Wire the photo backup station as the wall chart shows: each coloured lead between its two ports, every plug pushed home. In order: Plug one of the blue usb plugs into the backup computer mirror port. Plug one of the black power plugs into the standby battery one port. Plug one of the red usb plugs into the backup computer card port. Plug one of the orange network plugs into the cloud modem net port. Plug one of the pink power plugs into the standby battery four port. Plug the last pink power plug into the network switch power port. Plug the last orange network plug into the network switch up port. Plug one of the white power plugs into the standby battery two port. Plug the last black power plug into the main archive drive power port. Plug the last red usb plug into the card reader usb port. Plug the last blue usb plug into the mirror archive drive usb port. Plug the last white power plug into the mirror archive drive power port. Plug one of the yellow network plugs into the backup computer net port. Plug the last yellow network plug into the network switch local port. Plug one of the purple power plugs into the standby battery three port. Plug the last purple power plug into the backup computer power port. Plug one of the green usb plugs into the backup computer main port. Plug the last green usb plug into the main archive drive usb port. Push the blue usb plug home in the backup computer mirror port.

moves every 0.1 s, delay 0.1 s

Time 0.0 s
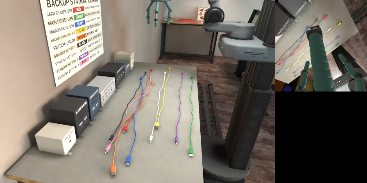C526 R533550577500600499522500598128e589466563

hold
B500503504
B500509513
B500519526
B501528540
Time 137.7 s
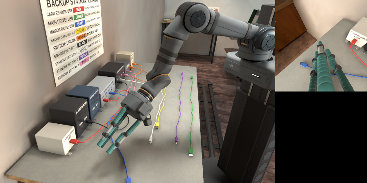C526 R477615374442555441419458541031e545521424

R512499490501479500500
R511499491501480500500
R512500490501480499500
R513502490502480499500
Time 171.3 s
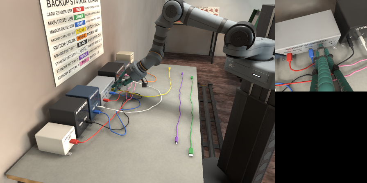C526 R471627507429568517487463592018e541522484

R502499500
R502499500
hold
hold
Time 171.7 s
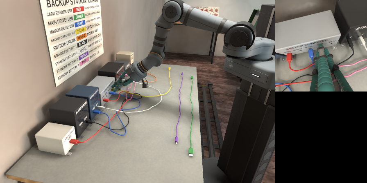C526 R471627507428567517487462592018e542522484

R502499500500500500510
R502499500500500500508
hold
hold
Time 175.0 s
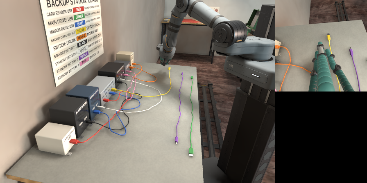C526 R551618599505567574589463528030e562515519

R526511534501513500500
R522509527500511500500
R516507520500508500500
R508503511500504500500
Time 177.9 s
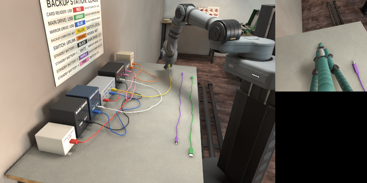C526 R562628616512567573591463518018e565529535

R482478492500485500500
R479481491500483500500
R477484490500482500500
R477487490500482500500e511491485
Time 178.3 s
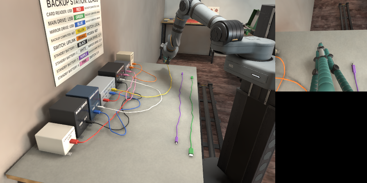C526 R554618612496567574584463538018e569519530

R477491490500482500500
R478495490500482500500
R478498490500481501500
R478500490499481501500
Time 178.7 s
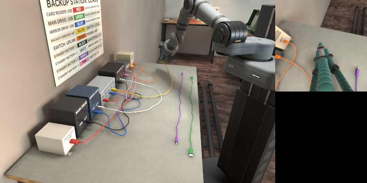C526 R544615607476567571571462559018e573517525

R477500489499481500500
R477500489500481500500
R477501489500481501500
R478500489500481501500
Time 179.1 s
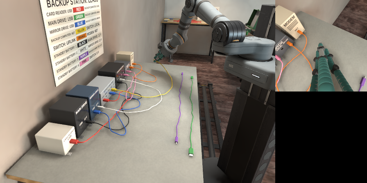C526 R534615603458567561552462577018e575515527

R479500489499481501500
R479500489499481501500
R479500489500481501500
R478500489500481501500
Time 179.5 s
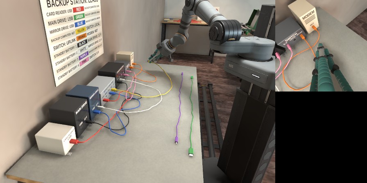C526 R525615598443567547529463588018e576514534

R477499488499481500500
R477497488500481500500
R477497489500481501500
R476498489500483501500
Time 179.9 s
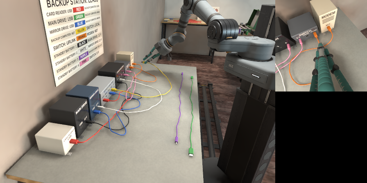C526 R516614593432567530504462593018e576514541

R474502493500487501500
R472506497500490501500
R475508500
R481507503
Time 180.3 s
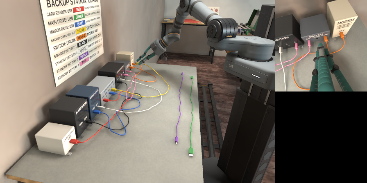C526 R504616590427567516487463592018e572517547

R489504503500500500500
R496502502
hold
hold
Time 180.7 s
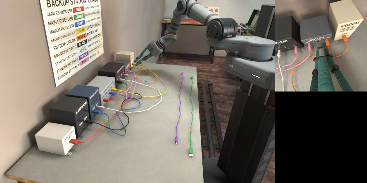C526 R500618591427567516486463592018e569521548

hold
R496509497
R493517496500499500500
R491519496
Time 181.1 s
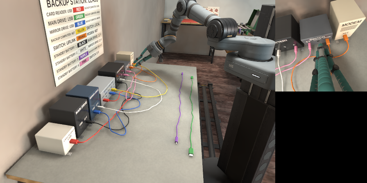C526 R499620590427567516486463592018e568522548

R491516497
R492511498
R493506499
R494502500
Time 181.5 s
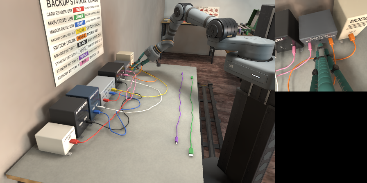C526 R496626589427567515485463592018e565528548

R494501501
R494500502
R494500502
R493500502
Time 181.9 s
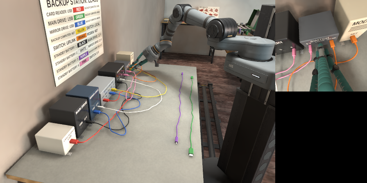C526 R493627590427567515485463592018e564530548

R492499502
R490499502
R490500502
R491500502
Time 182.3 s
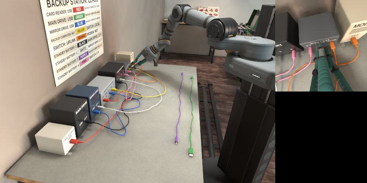C526 R491627590428568515485464592018e563530548

hold
hold
R489500502
R487499503
hold
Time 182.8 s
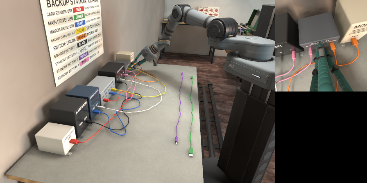C526 R490627591428568515485464592018e562530548

hold
R496499501
R501499499
R502499499
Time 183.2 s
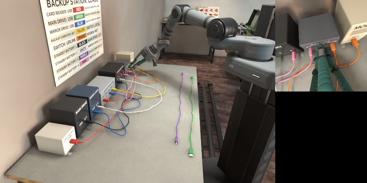C526 R490627591428567515485463592018e562530548

hold
hold
R501499499500500500510
R501499499500500500508
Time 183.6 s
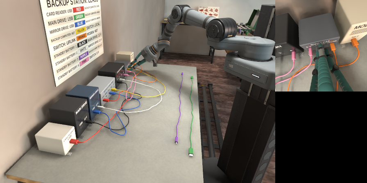C526 R490627591427567516486463592018e562531548

hold
hold
hold
hold
R510490498
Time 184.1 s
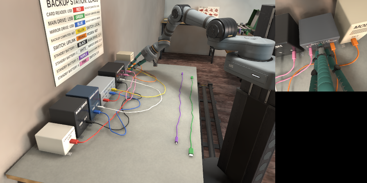C526 R490626590427567516486463592026e562530548

R520480496
R527476496500502500500
R529480495500505500500
R529486497499510500500
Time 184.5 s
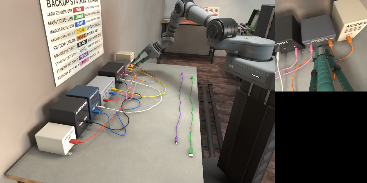C526 R498620589427566517487462592027e567522546

R529493499499514500500
R531497501500517499500e509491477
R532498501500519499500e508493474
R533499500500519500500e509494475
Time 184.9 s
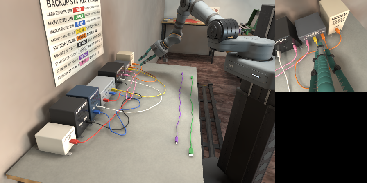C526 R511615589432566531505463593027e572515539

R533500501500520500500
R533499502500520499500
R533500501500520499500
R533501501500520499500
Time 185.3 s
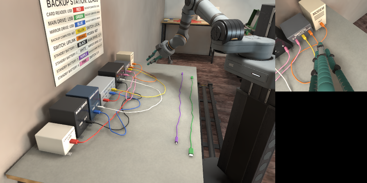C526 R525615589443566549531463587027e575513528

R533501501500520499500
R532501501500520499500
R532501501500520500500
R532500501500520500500
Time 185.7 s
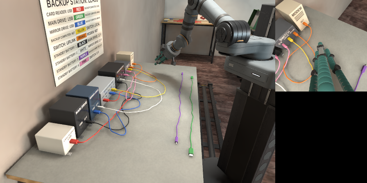C526 R539615589460567563555463575027e577512520

R532500501500520499500
R531500501500520499500
R531501500500520499500
R531501500500520499500
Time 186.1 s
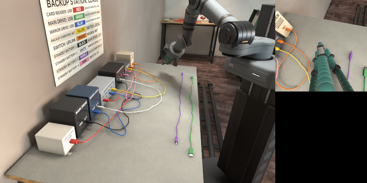C526 R552615589479567571574463556027e577511515

R532503500500520500500
R533507500500520500500
R534511500500520499500
R534513500500519499500
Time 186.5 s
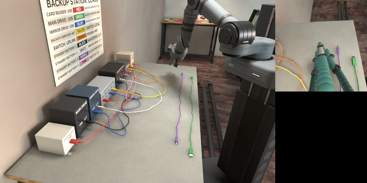C526 R566616589500567574587464533027e575512515

R533515499500518499500
R528512499500516500500
R520509499500512500500
R511505500500507499500
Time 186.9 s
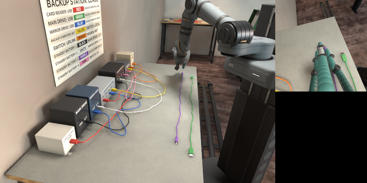C526 R580622589519567572593463509027e573516518

R505503500
R501501500500500500500
hold
hold
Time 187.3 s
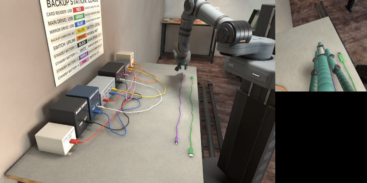C526 R583623589524567570593463504027e573518520

hold
R500510502500496500500
R500520502500492500500
R501522501500492500500
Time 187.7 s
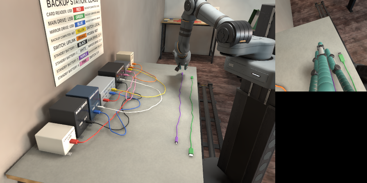C526 R583625589522567571593463506027e573519520

R500518500500494500500
R500513500
R500509500
R500505500
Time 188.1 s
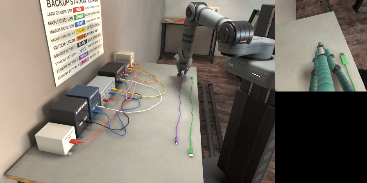C526 R583633590516567573592463514027e576526522

hold
hold
R500503500500500500490
R500504500500500500490
R500504501500500500490
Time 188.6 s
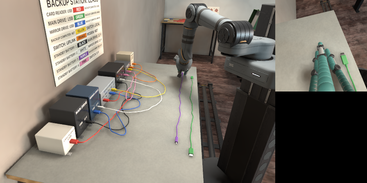C526 R583634589516567573592463514026e576527522

R501503501499500500478
R500502501
hold
hold
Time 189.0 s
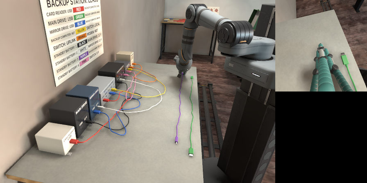C526 R583634590516567573592463514014e576528522

R499488500
R496476498500498500500
R488471495500494500500
R481474492500490500500
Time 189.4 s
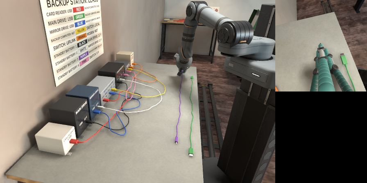C526 R582630589515567573592463515013e577523521

R473478489500486500500
R468482487500483500500
R466484486500482500500
R465486486500482500500
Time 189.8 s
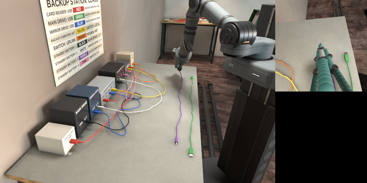C526 R571620585501567574587463533013e577513514

R465491485500482500500
R466495485500481501500
R466497485500481501500
R466499485500482500500
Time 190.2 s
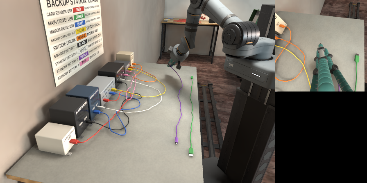C526 R556615578481567572575463555013e577509510

R465500485500482500500
R465501485500481501500
R467500485500481501500
R468500486500481500500
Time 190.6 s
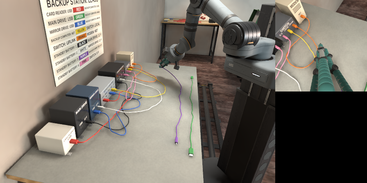C526 R541615572462567564557462573013e576509509

R468500486499481500500
R468500486499482501500
R468500485500482501500
R468500485500481500500
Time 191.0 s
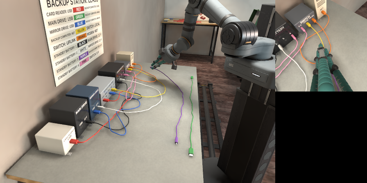C526 R527615565446567551535463586013e575509511

R466499485500481500500
R465499484500482501500
R464499484500482501500
R464500485500483501500
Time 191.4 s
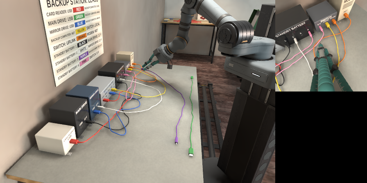C526 R512615558434567535510462592013e570510514

R465504490499487501500
R466508496499491501500
R472509500500495500500
R480508502
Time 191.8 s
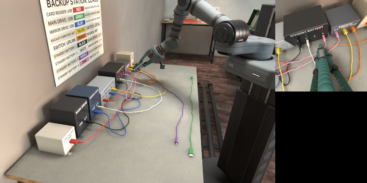C526 R497617554428567520491463593013e563514518

R490504503
R496501502
R499500501
hold
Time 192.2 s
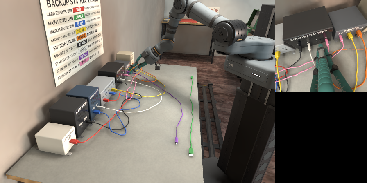C526 R491619554428567519490463592013e559517519

hold
hold
R497508498500498500500
R493515496500497499500
R491517496
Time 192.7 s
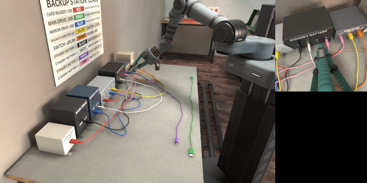C526 R491620554428567518489463592013e559518519

R491515497
R493510498
R493504500
R494502500
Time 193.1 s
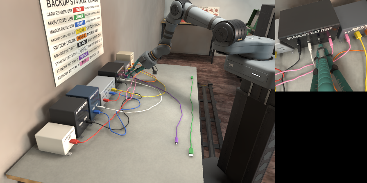C526 R487626553428567517487463592013e556524519

R494501501
R494500502
R494499502
R493499502
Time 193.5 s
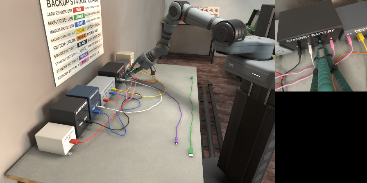C526 R484627553428568517487463592013e554525519

R490499503
R488500503
R487500503
R488500503
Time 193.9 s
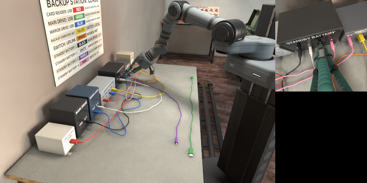C526 R483627553429569517487464592013e553525519

hold
hold
R497499501
R501499500
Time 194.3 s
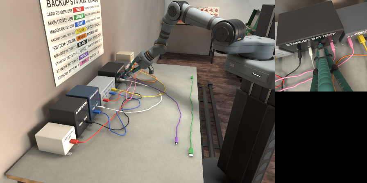C526 R482627554429569517487464592013e552525519

R502499499
R502499499
hold
hold
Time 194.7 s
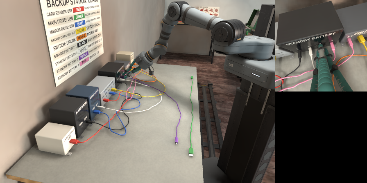C526 R482627554428568518487463592013e553525519

R502499499500500500511
hold
hold
R500500500
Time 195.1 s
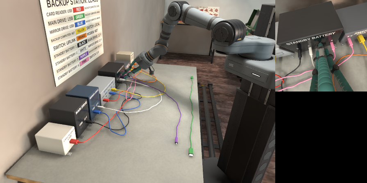C526 R483627553428568518487463592022e553525519

hold
hold
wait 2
R510490498
R520480495500499500500
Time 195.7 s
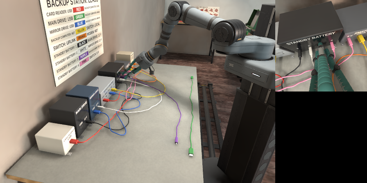C526 R483626553428568517487463592024e553525519

R525477488500498500500
R525480481500495500500
R522486469500490500500e517481493
R519493459499487500500e514486493
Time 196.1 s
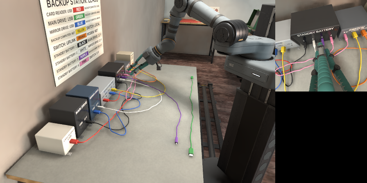C526 R494617547427567514483462591024e560515517

R518497451499484500500e511492495
R518498447499483500500
R518499446499482500500
R518498446500482500500
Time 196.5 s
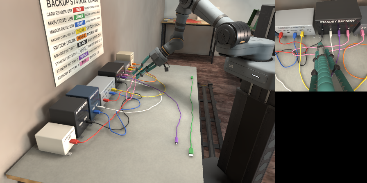C526 R501615526426567497463463585024e565510513

R518500447500482500500
R518500446499482500500
R519500446499482500500
R519500446499482500500
